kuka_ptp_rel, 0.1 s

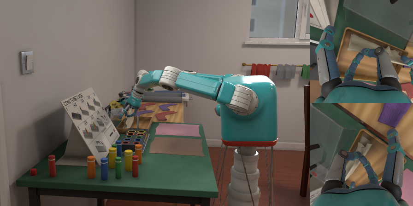R joints 94 34 -72 51 82 -76 -138, 690 -174 100, 33 5 -94, -94 9 -32, 0, tips 0 -10 120, 75 0 122, 0 1 118, -75 0 122. L joints 110 19 -101 53 -82 62 45, 652 14 94, 42 -2 -91, 88 -22 41, 0, tips 0 10 120, 75 0 121, 0 -1 118, -75 0 122. Torso joints 312. Base. Camera 84 1556 481, 25 -95 -19, -97 -26 1

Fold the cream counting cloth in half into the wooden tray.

R: PTP_REL {A1 0.01, A2 0.03, A3 0.03, A4 0.23, A5 0.08, A6 -0.24, A7 0.21}
L: PTP_REL {A1 0.05, A2 0.45, A3 0.03, A4 1.02, A5 0.00, A6 -0.13, A7 0.59}
